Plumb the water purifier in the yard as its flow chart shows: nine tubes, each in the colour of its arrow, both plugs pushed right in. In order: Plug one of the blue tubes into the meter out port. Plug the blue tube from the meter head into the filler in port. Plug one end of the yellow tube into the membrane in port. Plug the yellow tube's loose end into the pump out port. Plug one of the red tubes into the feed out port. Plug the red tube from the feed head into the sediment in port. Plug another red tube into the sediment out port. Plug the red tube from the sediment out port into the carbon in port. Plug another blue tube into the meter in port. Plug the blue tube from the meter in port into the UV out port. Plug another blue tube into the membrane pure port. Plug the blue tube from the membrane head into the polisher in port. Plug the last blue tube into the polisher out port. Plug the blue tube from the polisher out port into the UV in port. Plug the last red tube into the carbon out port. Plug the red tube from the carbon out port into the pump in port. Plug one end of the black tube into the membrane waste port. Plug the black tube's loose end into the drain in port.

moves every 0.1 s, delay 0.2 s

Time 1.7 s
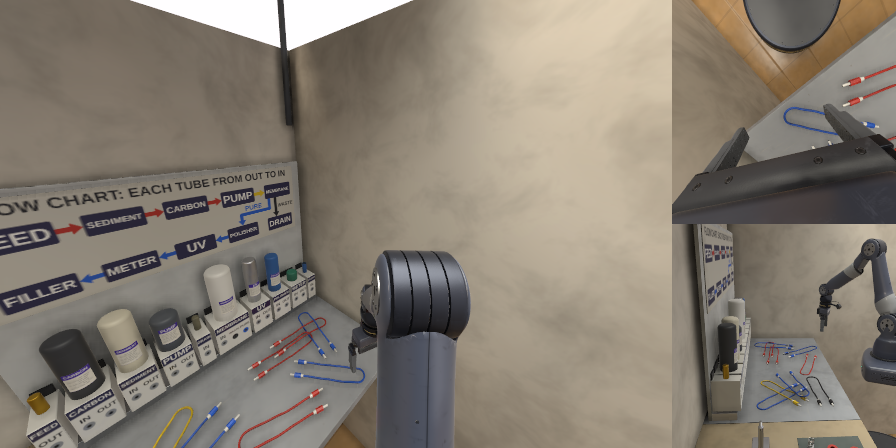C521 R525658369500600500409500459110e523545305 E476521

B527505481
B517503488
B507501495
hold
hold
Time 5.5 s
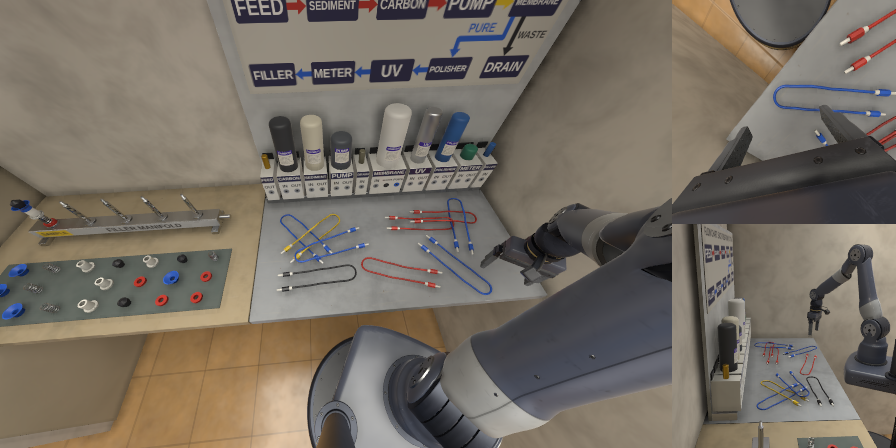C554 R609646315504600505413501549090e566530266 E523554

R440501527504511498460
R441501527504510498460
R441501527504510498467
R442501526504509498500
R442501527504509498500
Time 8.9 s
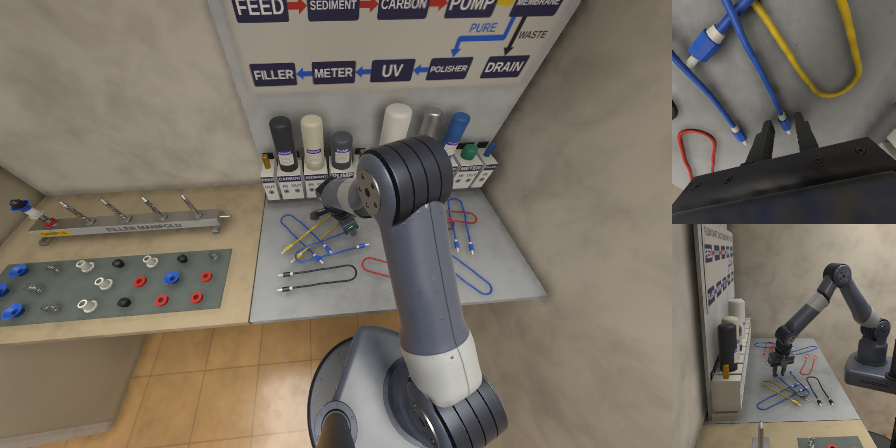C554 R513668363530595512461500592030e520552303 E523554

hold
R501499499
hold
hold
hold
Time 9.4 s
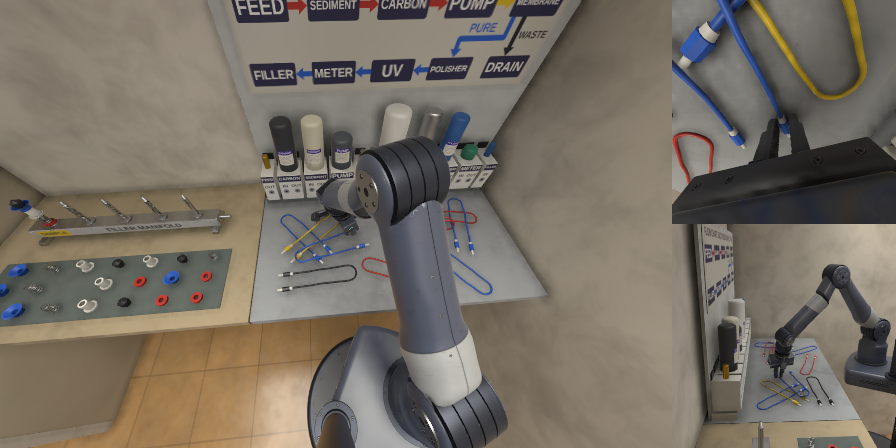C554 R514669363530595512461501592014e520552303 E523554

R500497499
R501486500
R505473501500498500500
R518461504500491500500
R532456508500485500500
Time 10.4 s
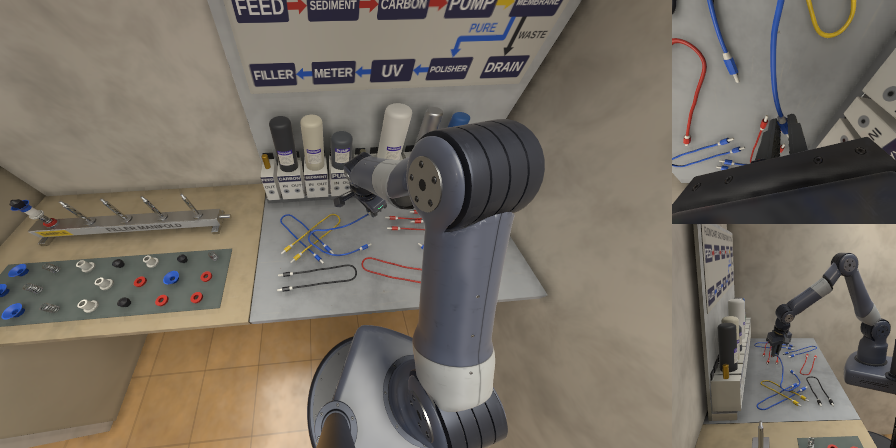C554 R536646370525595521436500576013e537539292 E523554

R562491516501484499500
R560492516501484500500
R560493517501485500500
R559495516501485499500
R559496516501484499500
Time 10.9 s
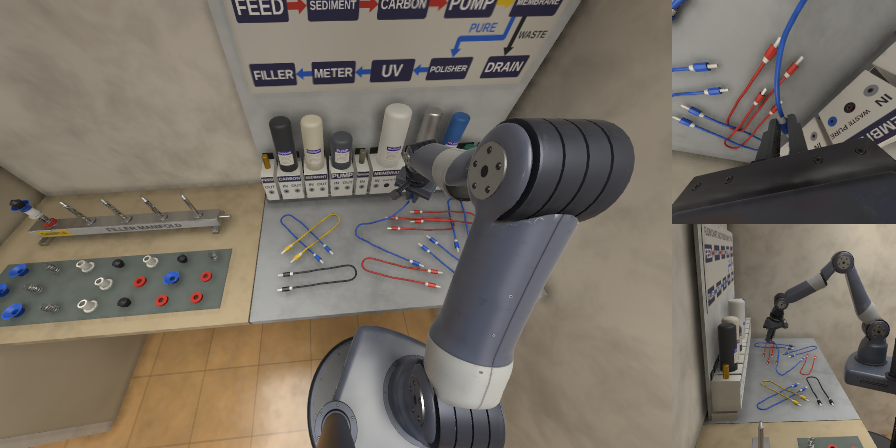C554 R569641379517594528416499554013e553540293 E523554

R560498516501484499500
R560499517500484499500
R561501518501483499500
R559505518501481500500
R556512518501479500500
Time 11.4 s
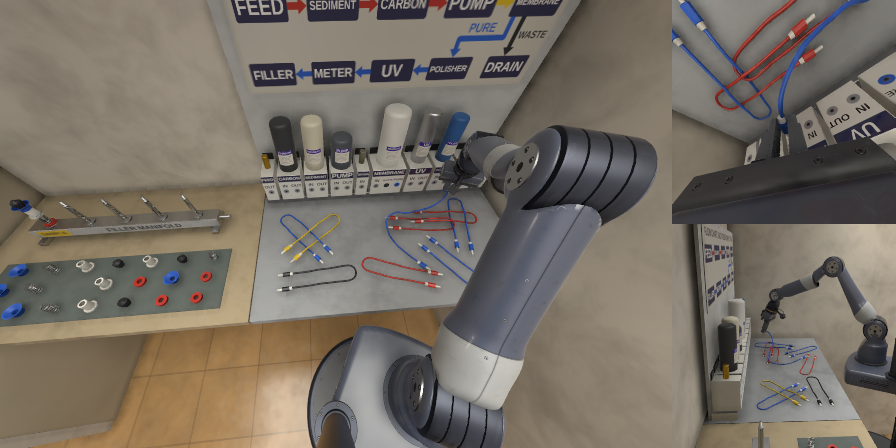C554 R602640389509594533404500526013e571549300 E523554

R549520517501479500500
R532524512501484499500
R514523508502491499500
R503514504501496499500
hold
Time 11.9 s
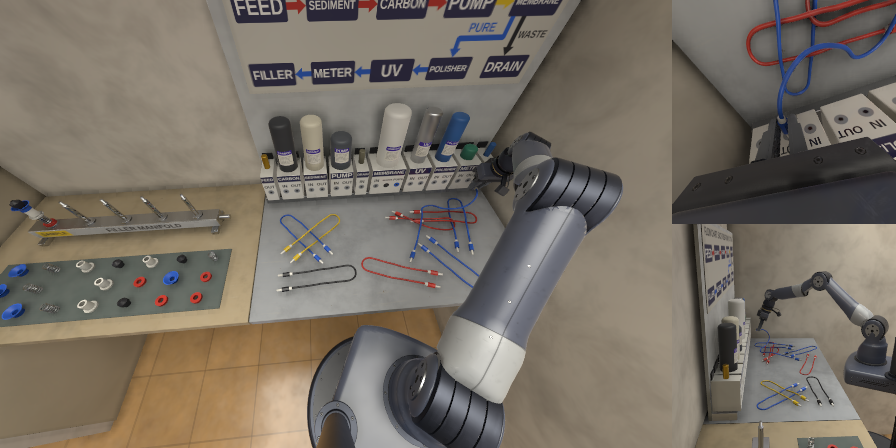C554 R626650397497594535400500493013e587568309 E523554

R499499499
hold
hold
hold
R499499499
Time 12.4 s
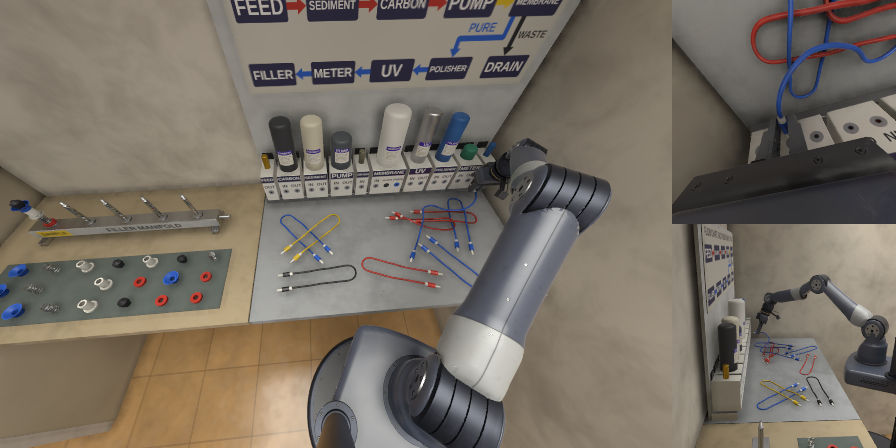C554 R627652398497593536400500491013e587569310 E523554

R498499499
hold
hold
hold
R501498503
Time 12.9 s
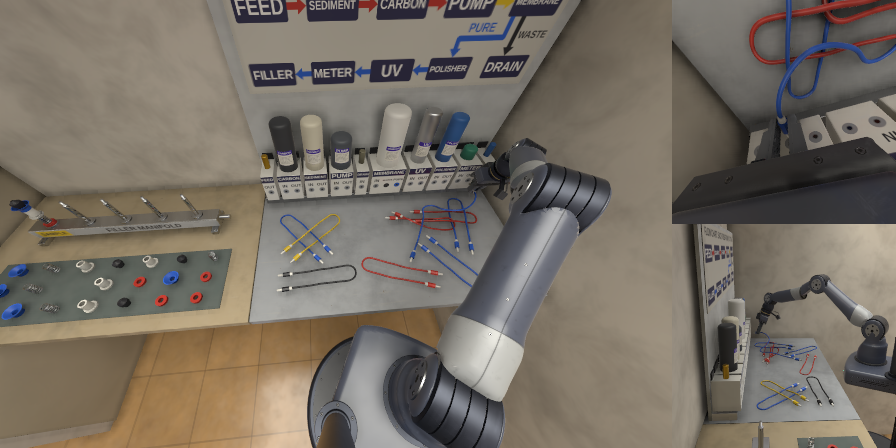C554 R626652398497593535400500491013e587569310 E523554

R501497507
R500498506
R500499504
R499499505
R499499506
R499499509
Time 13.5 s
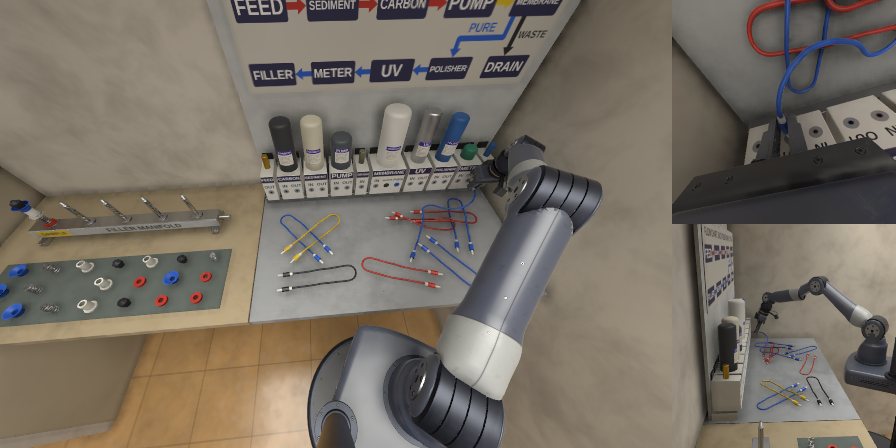C554 R627652401497593535400500491013e587572312 E523554

R499500511501500500500
R499499512
R499499513
R499499514
R499500516
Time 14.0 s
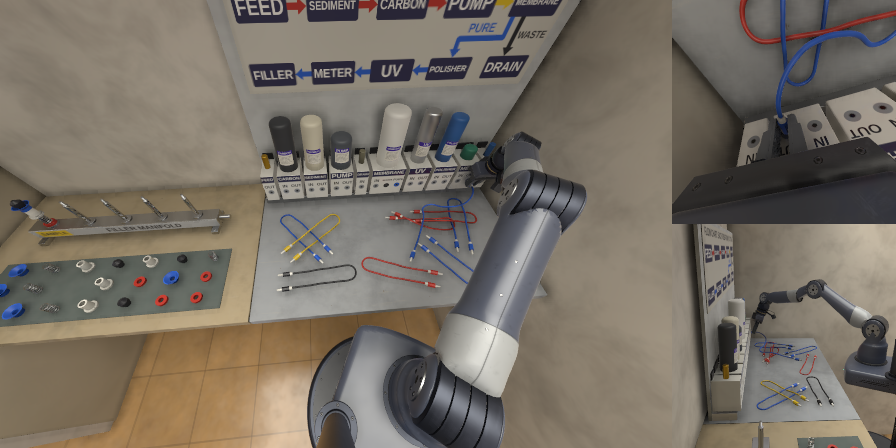C554 R626652406496594534400499491013e587578316 E523554

R499500516504501500500
R499500516
hold
R499500515
R500499508504500499500
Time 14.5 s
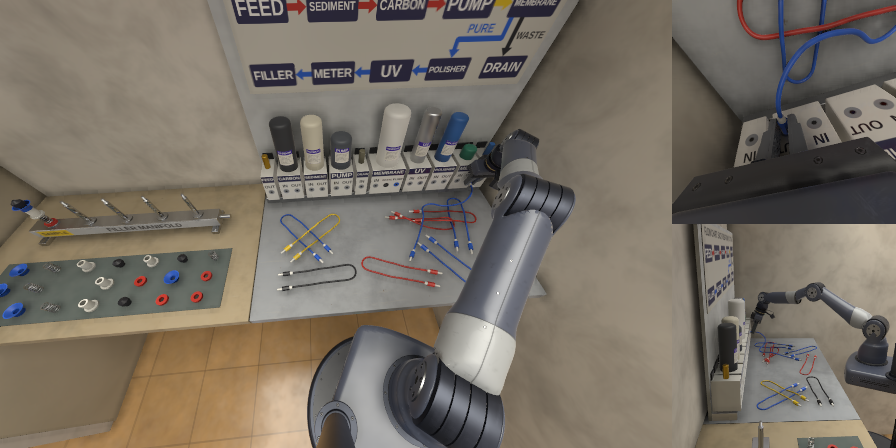C554 R626652408496594533400499491013e588581318 E523554

R500499502
R500499499503500499500
R500499498
hold
hold
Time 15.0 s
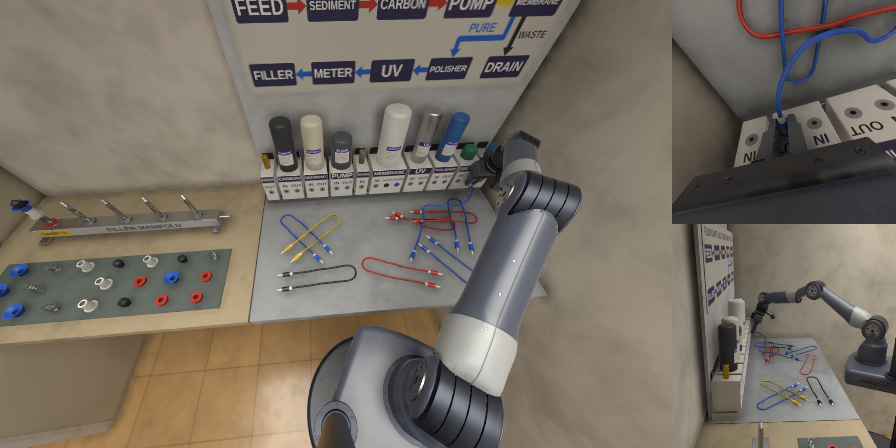C554 R626652406497594535400500491013e587577315 E523554

hold
hold
R500498497
hold
hold
R501498496500500500515
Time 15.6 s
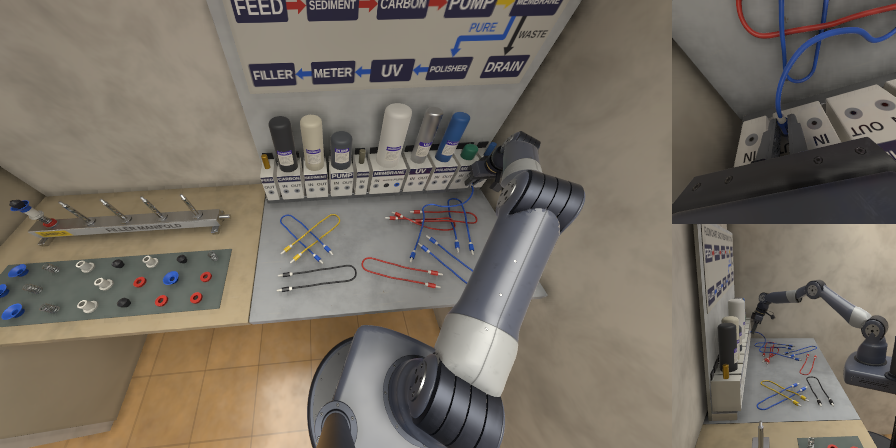C554 R626652406497593536400500491013e587576314 E523554

hold
hold
hold
R499498499
R499487492500497500500
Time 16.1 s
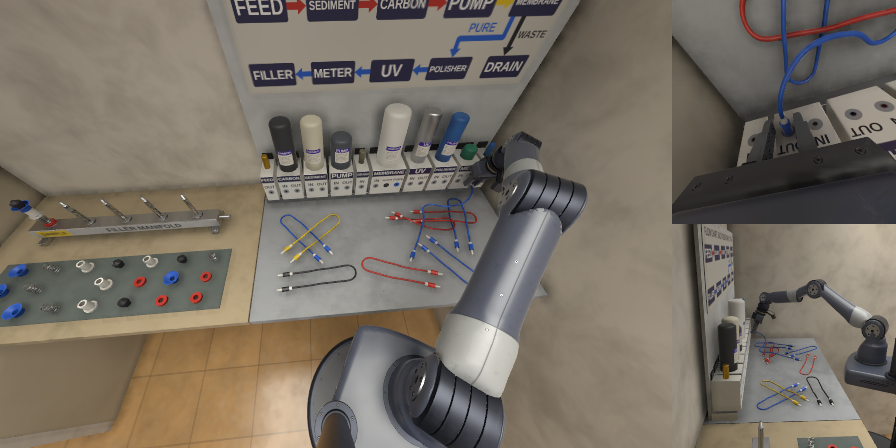C554 R627651406497593536400500491028e587576314 E523554

R497475485500492500500
R492471477500482500500
R485476472500472501503
R478483469500467501500
R473490467500465500500
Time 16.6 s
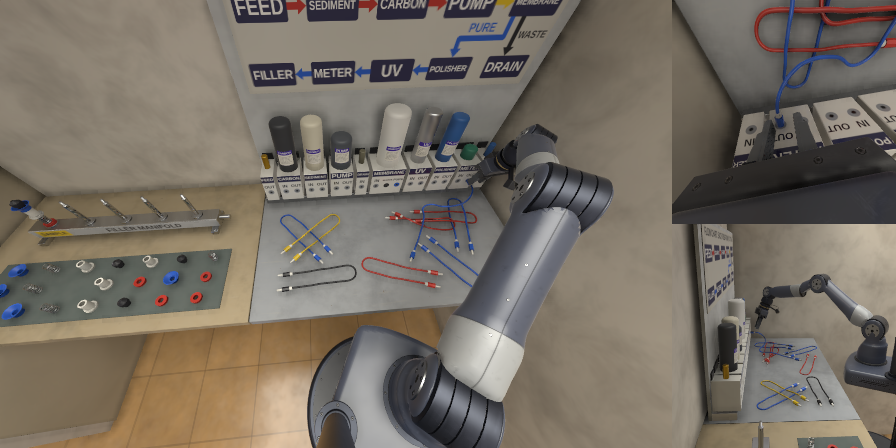C554 R623641397488593534406500466030e586566308 E523554

R469495466500464500500
R466499465500463500500
R464502465500464500500
R463503464500464501500
R462505464499463501500
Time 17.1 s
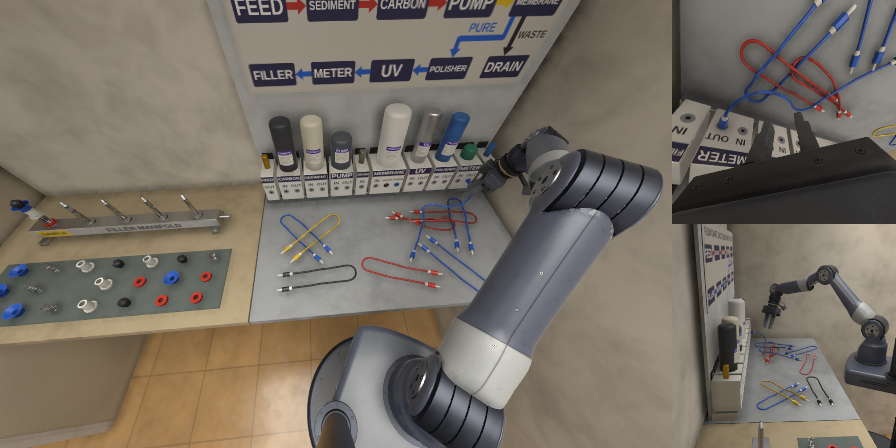C554 R606639378470593519449501414031e582555301 E523554

R462507464499463500500
R463508465500464500500
R463508465500464500500
R464510466500464500500
R466511468500464500500
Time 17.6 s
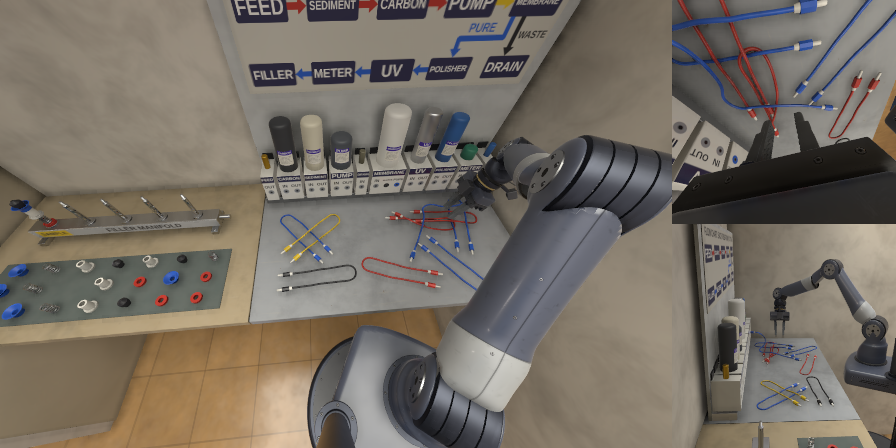C554 R585643359465593495515500401031e573548297 E523554

R469513470500463500500
R471515472500463501500
R476519476500465501500
R481522481500468500500
R487523487500476500500
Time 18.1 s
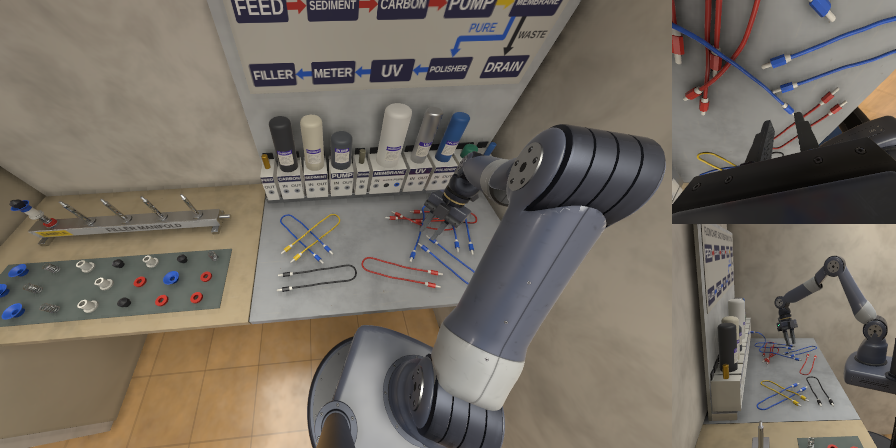C554 R569652344476593473575500434031e563545297 E523554

R494521492500485500500
R499513496
hold
R500499499500500500500
hold
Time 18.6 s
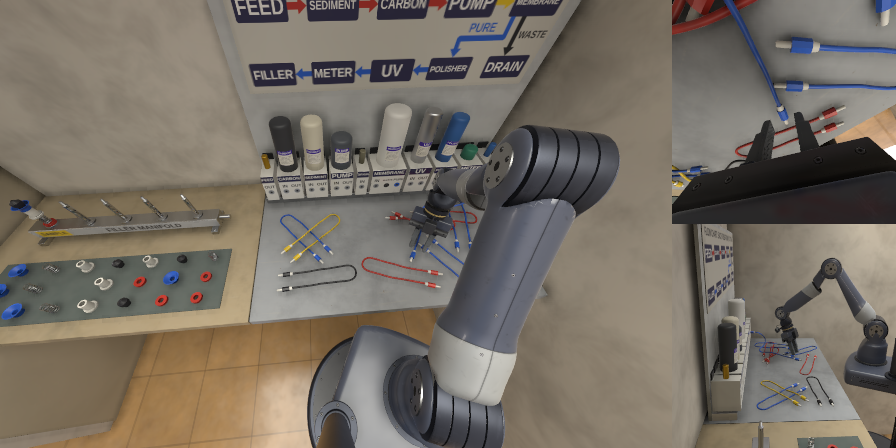C554 R565661340484593468589500455031e560547301 E523554

R500501499
R498508498
R497515496501500500500
R497515495
R498511496
R499509497
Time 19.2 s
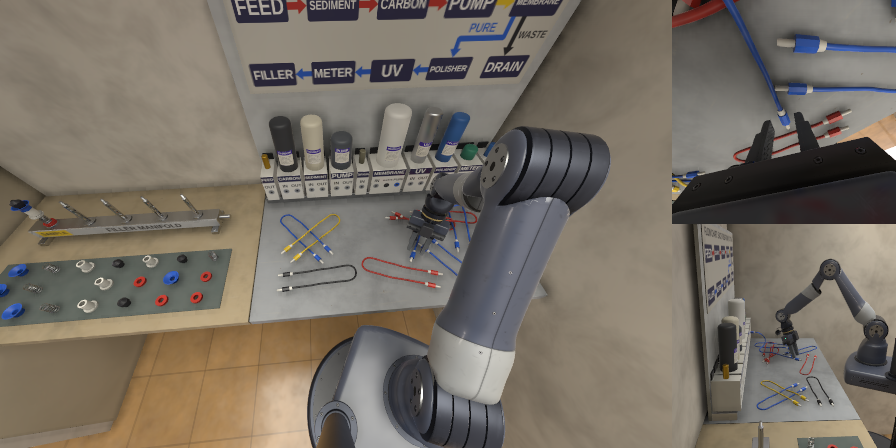C554 R564666339484593468589500455031e560549303 E523554

R499507497
R499504497
R500501498500500500469
hold
hold
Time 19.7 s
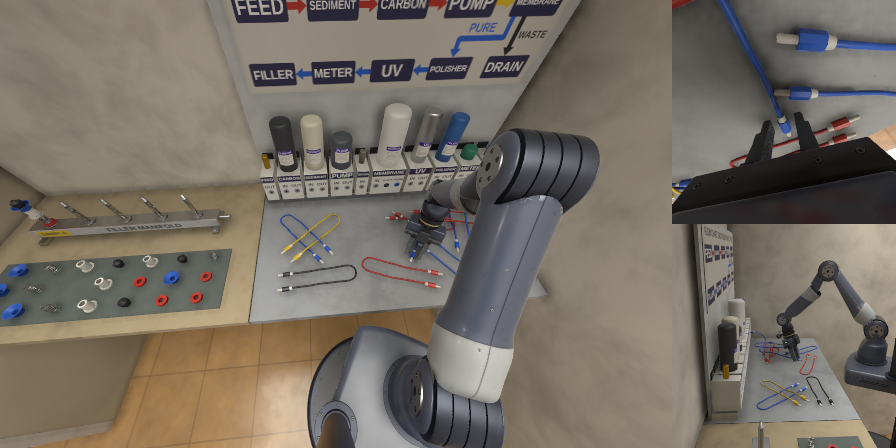C554 R564669338484593468589500455031e561550304 E523554

hold
hold
hold
hold
hold
R500497499
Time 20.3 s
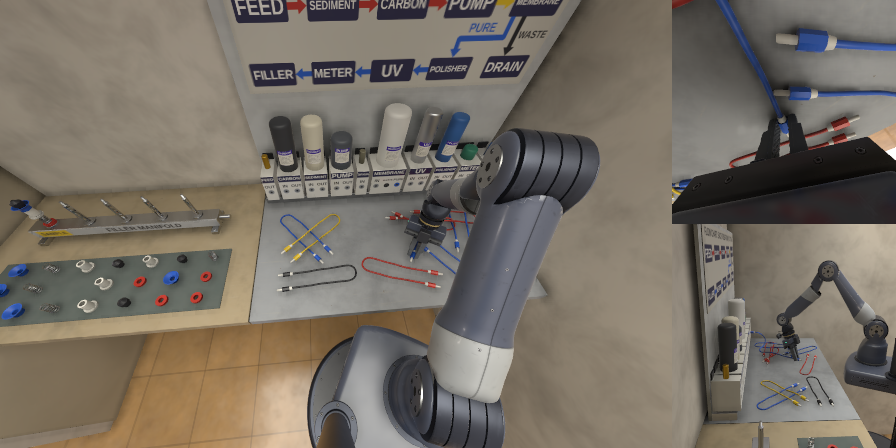C554 R564669338484593468589500455014e561550304 E523554

R498487497500501500500
R496475493500504500500
R490464483501514501500
R485459473502525502500
R488463473502532503500
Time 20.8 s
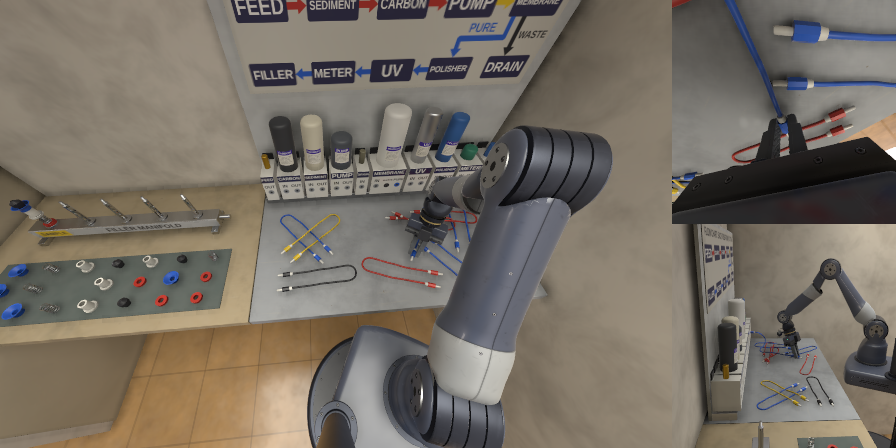C554 R562662336482593469587500450013e559543296 E523554

R494471478502536503500
R504479488503536503500
R513483497503536502500
R522487508503536501500
R530489517504536500500
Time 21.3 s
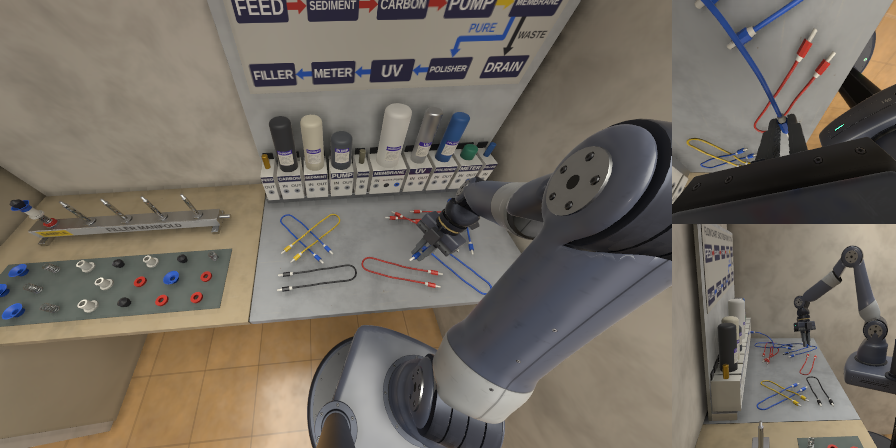C554 R559645326465593492540508409013e559531274 E523554

R538491525504536500500
R545493532504536500500
R549496539504534499500
R551496543503533498500
R550498544503530498500
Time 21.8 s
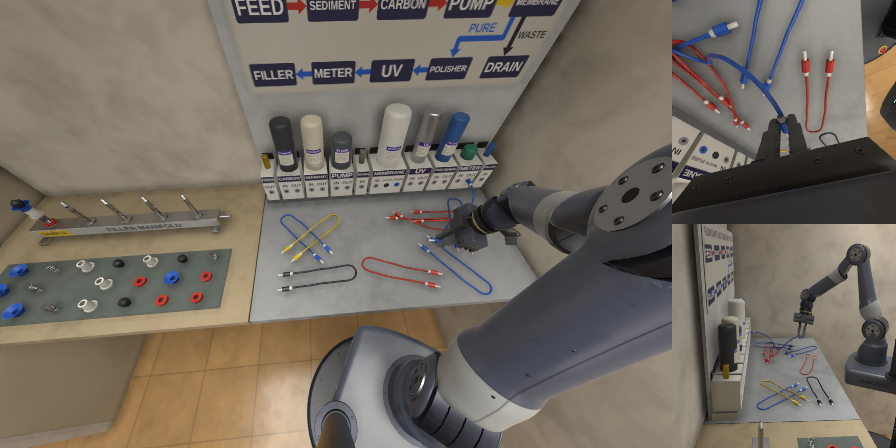C554 R579640339469592523473514405013e565532273 E523554

R549499545503528497500
R548501545503526497500
R547502546502524497500
R547503546502523497500
R546504547502523497500
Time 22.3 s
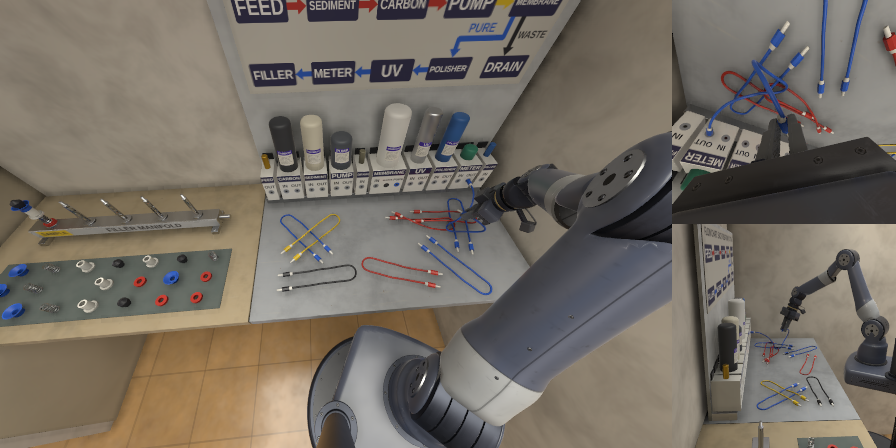C554 R606640363489591539428520434013e574540285 E523554

R544506548502523497500
R542509547501522497500
R540513546501522497500
R536518543501522496500
R524520531501516497500
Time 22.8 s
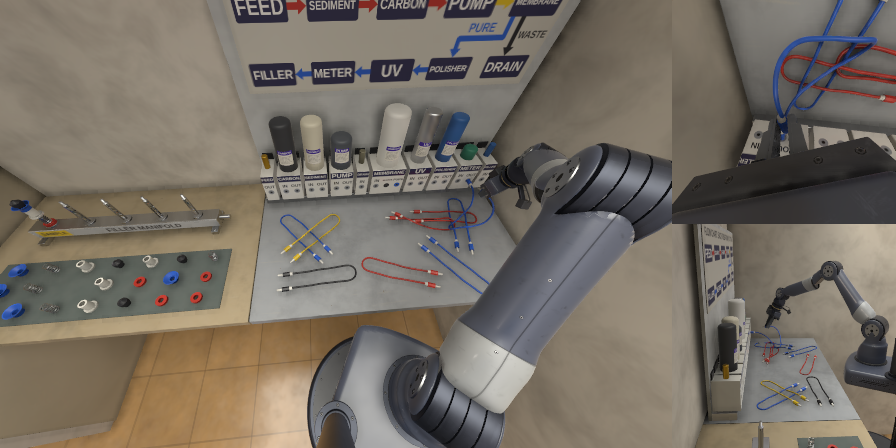C554 R631643389511591541407524471013e584558303 E523554

R512518518501509498500
R504510508
R500503502500501499500
hold
hold
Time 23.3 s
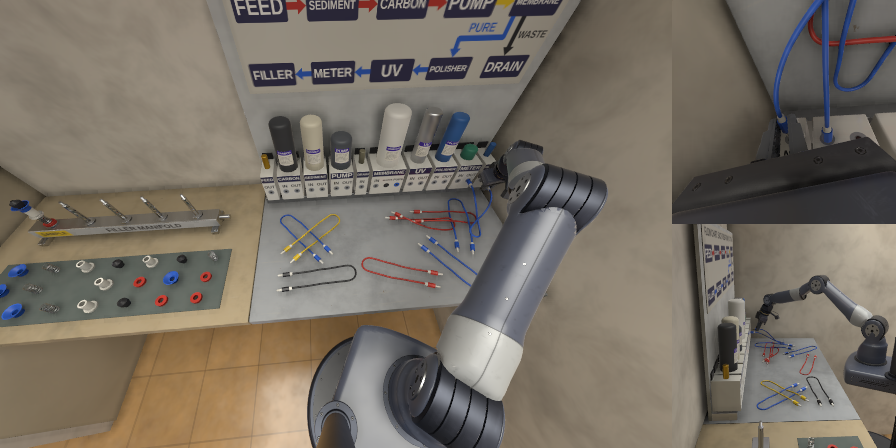C554 R641651401522590538404527492013e586570311 E523554

hold
hold
R499500500
R499500501
hold
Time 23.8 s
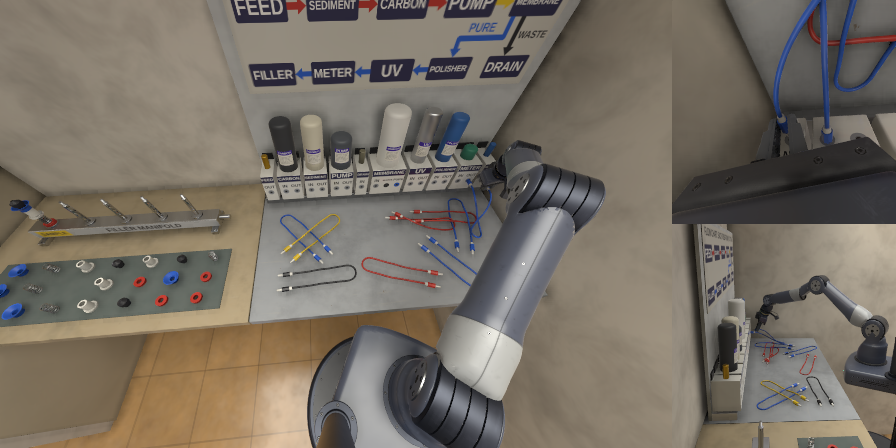C554 R641651401523590538404528492013e586570311 E523554

hold
hold
hold
R500498502
R500497505
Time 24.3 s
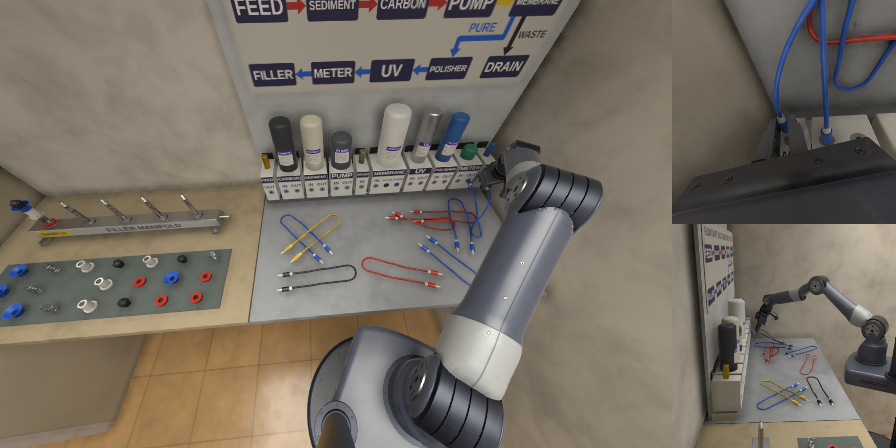C554 R640652402523590538404528492013e586571311 E523554

R500498506
R499499507
R499500509
R499499511
R499499512
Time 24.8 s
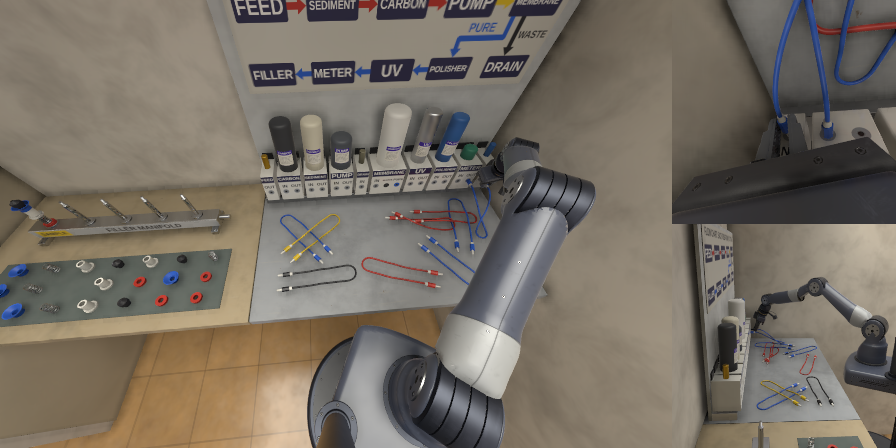C554 R640651405523590538404528492013e587574314 E523554

R499499512
R499499508
R500499506
R500499505
hold
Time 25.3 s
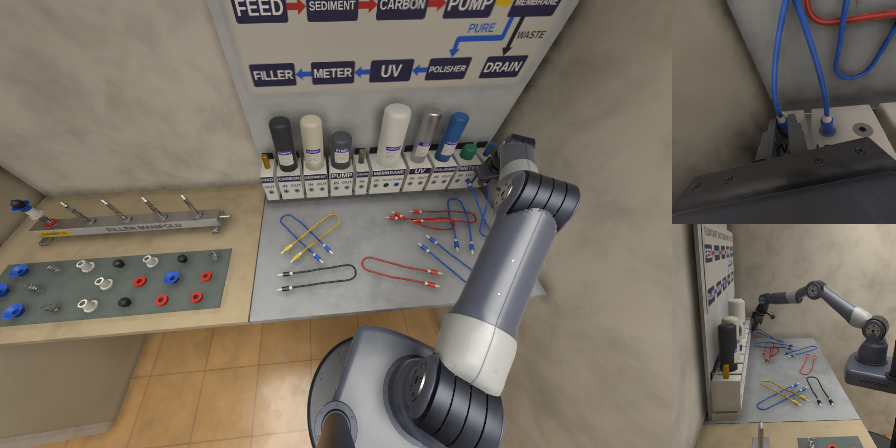C554 R640651407522591536404527491013e587577316 E523554

hold
R500499505502499500511
hold
hold
R500499499
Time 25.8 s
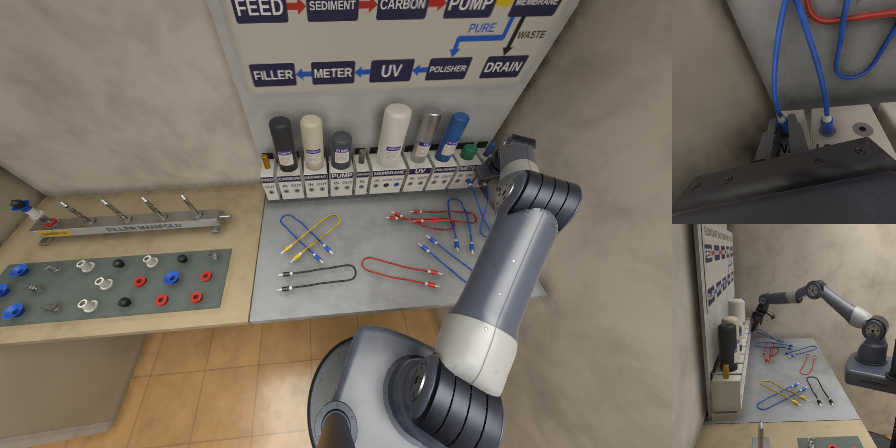C554 R640651408522590537404527491023e587577315 E523554

R500498495
R500499489
R501499485
R501499485
R500499489
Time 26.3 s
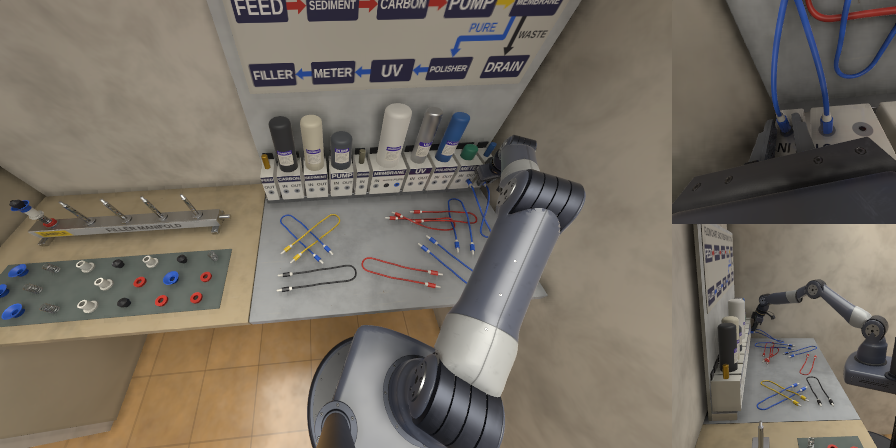C554 R640651405522590538404527491024e587573313 E523554

hold
R500499498
R500499499500500500476
hold
hold
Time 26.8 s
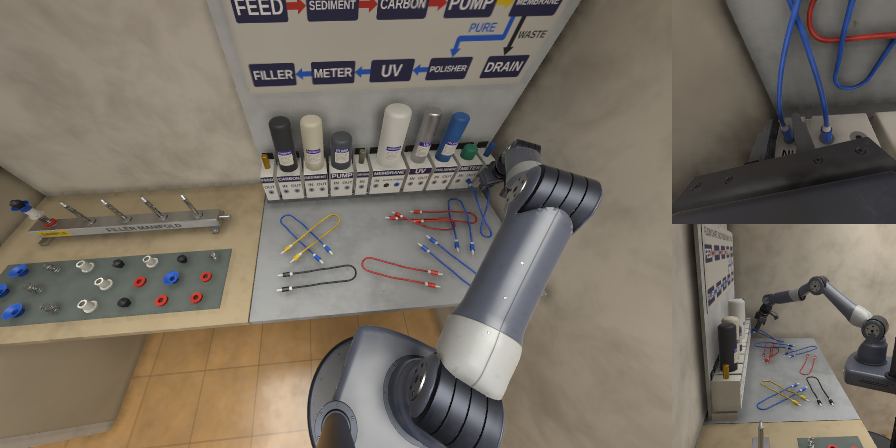C554 R640651402522590538404527491024e587571311 E523554

hold
hold
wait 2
R499498505
R499498510
R498497515502500500500
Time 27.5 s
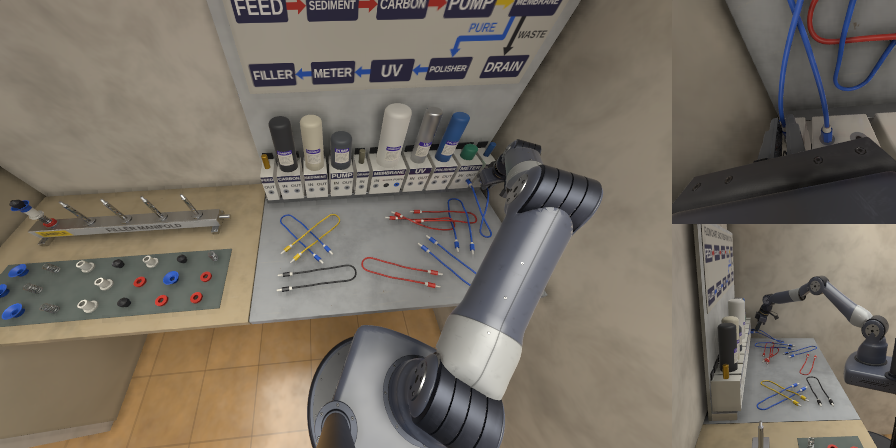C554 R640651402522590538404527491009e587571312 E523554

R498497518
R498497521
R497497524
hold
R497496519
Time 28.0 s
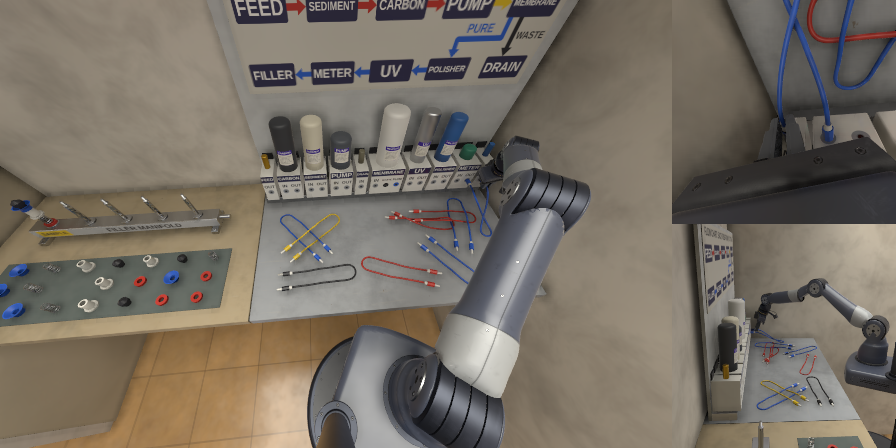C554 R640651405522591534404526491009e587576316 E523554

R498498511
R499499503
R498499501504499499500
R498499500502499499520
hold
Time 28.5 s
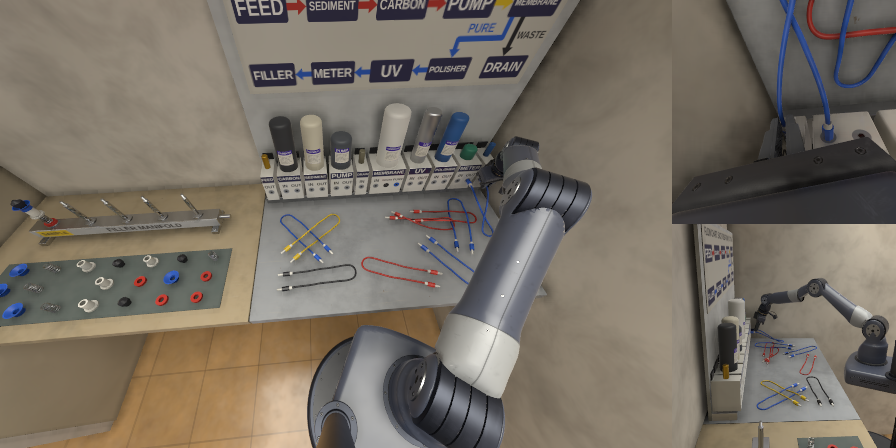C554 R641652403522590537404527492009e586573313 E523554

hold
hold
hold
hold
hold
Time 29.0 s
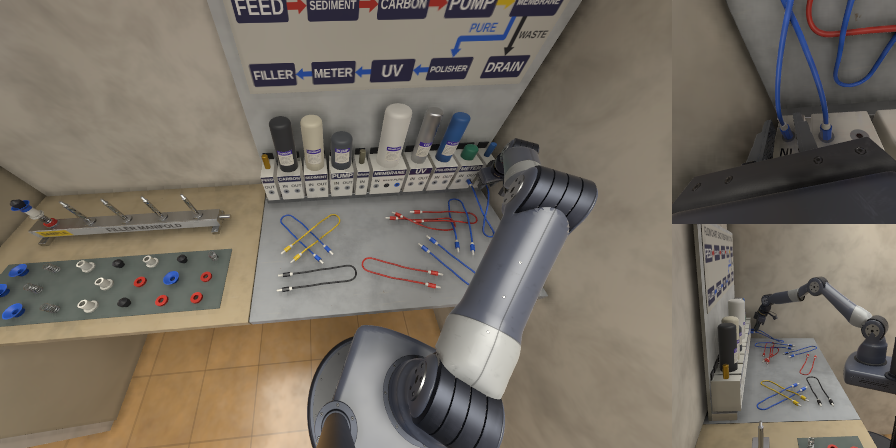C554 R640652403523590538404528491029e586572312 E523554

hold
R493487492
R484475485
R468471479
R454477476500499501500
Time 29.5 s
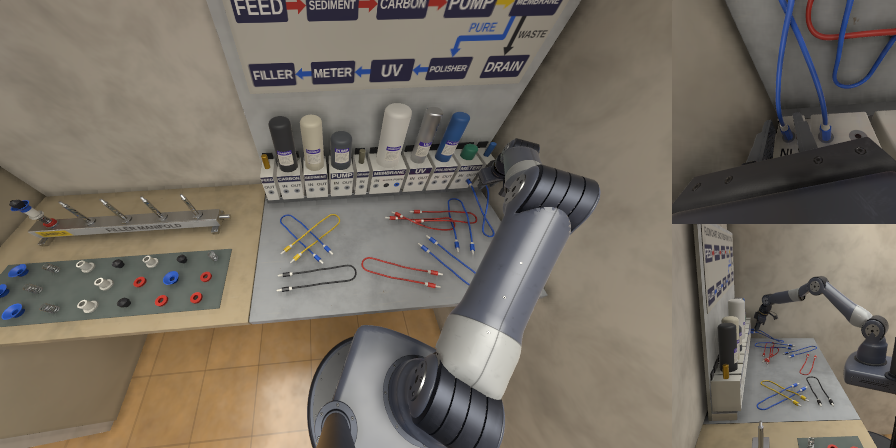C554 R638648401523590538404528491029e584565309 E523554

R444484476499491502500
R440491477499482502500
R438495478499476503500
R436496479499473504500
R436499480498472504500
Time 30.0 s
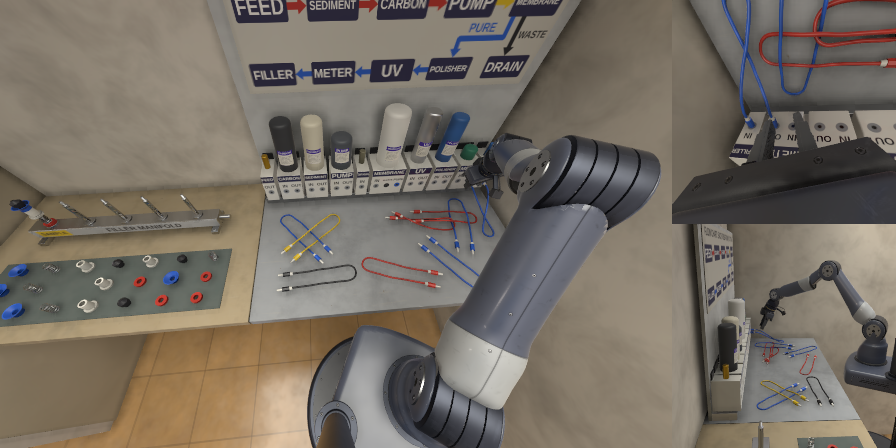C554 R611639389514590541407526474029e570546296 E523554

R436500480497472503500
R435501481497471503500
R435502481498470503500
R435502482497470503500
R434503482496470503500
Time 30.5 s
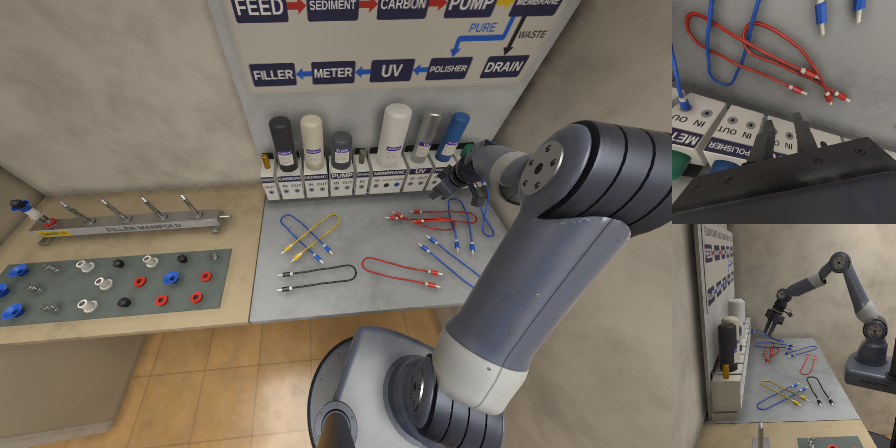C554 R576639379488592538432520429029e560539289 E523554

R436503482497471503500
R437504482497471502500
R436504482496471501500
R436505483496471501500
R437505483496471501500
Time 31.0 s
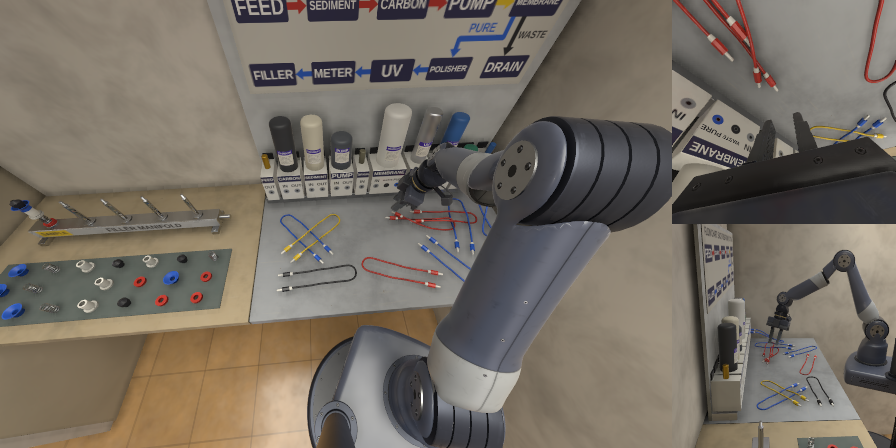C554 R540641369469593519479513403029e550538290 E523554

R438505483496472501500
R439506483497473500500
R439506482497472500500
R439507482497473499500
R441508483497474499500
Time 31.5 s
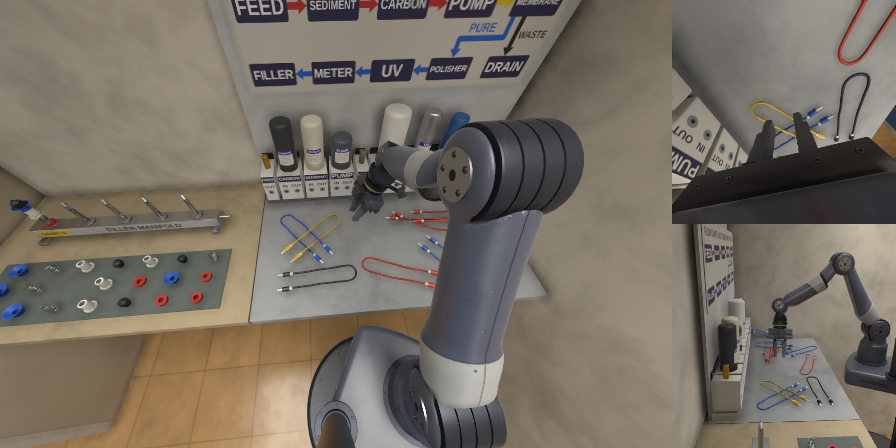C554 R506645360465594494531506405029e536542296 E523554

R441510483497475499500
R442512483498478499500
R445516484499487500500
R451521485
R467523489
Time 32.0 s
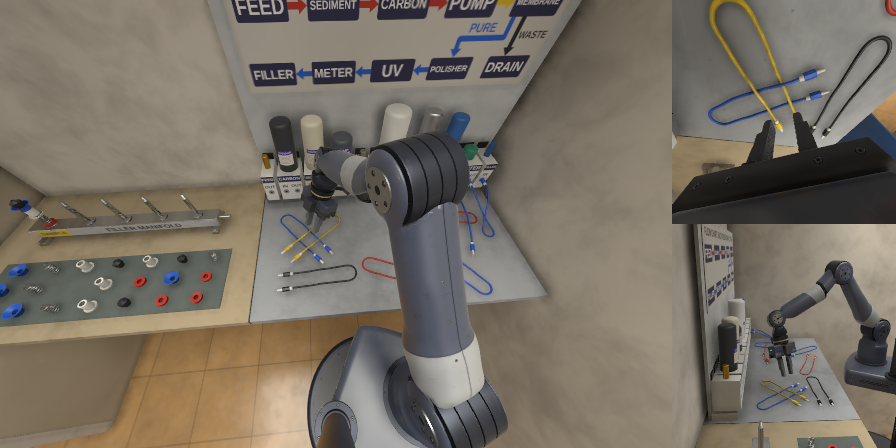C554 R473651350475594476570500429029e517552301 E523554

R483522493
R495513496500500500500
R499504498
hold
hold
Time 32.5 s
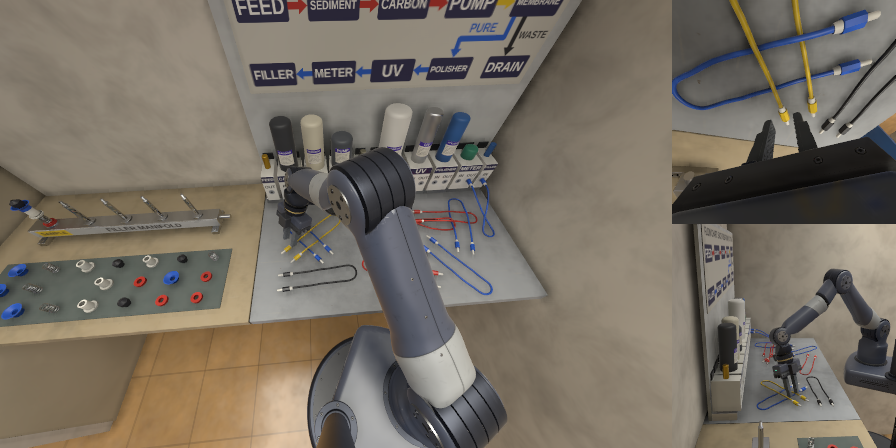C554 R460661346476594475571499430029e510557303 E523554

hold
hold
R502499500
hold
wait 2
R498507497502501499500
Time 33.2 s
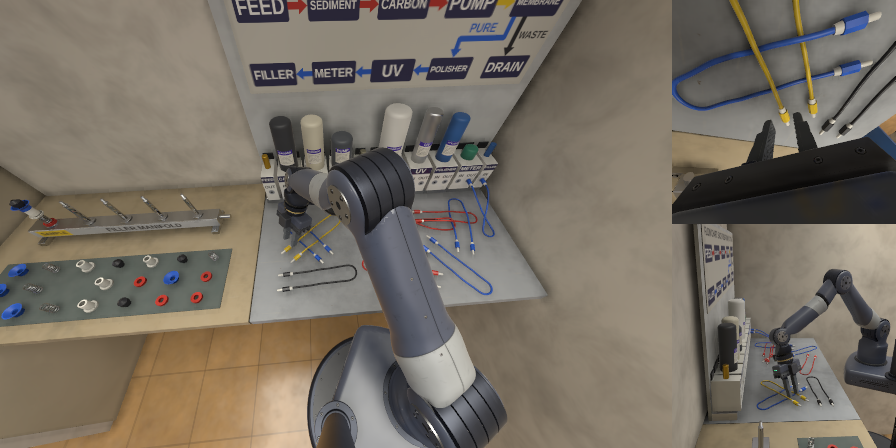C554 R461661347476594475571500430029e511557303 E523554

R496515495503502498500
R496515495
R498511496501500499500
R498509497
R498508498
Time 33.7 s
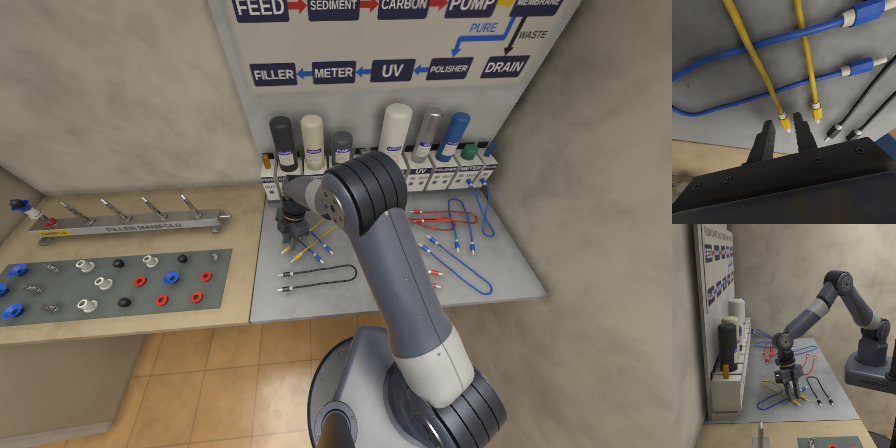C554 R459667345477595478570500429029e508558303 E523554

hold
R501500499500500500471
hold
hold
hold
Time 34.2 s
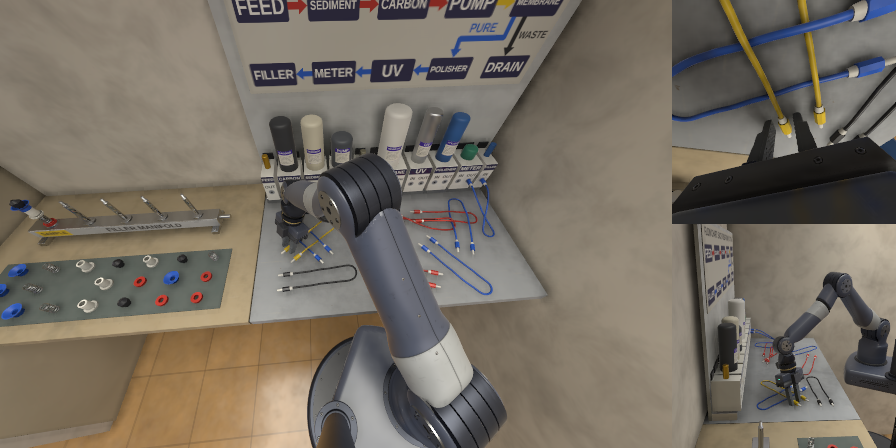C554 R458669345478595478570500429019e507560303 E523554

hold
hold
R501497499
R501486500500501501500
R504473501500504501500
R513461506500515500500
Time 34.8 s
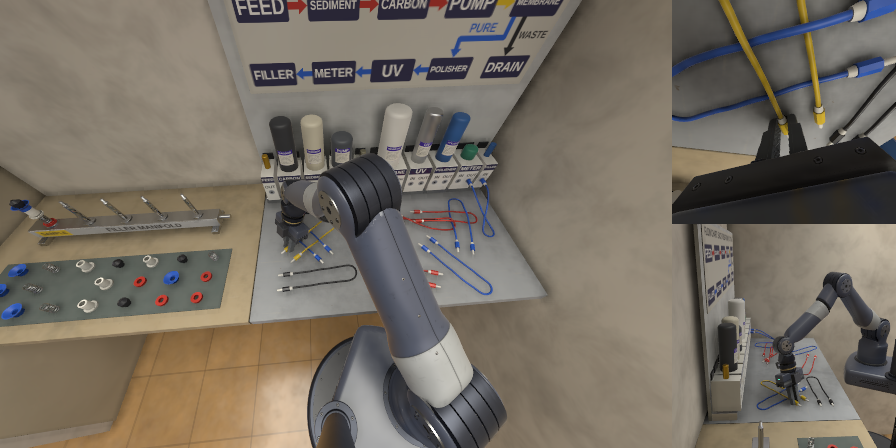C554 R458668344478595478570500428013e508558303 E523554

R524455513500527500500
R535460519500534501500
R543471523499537501500
R550479527499537500500
R554484530500537500500
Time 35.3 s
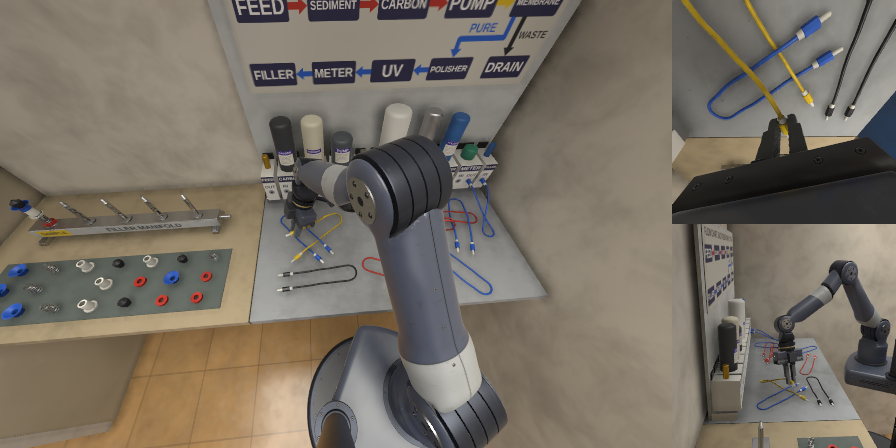C554 R470648351469594489533500406013e522545295 E523554

R556488531500537500500
R558490531500537500500
R557492531501537500500
R558495532501537500500
R556497531501537500500
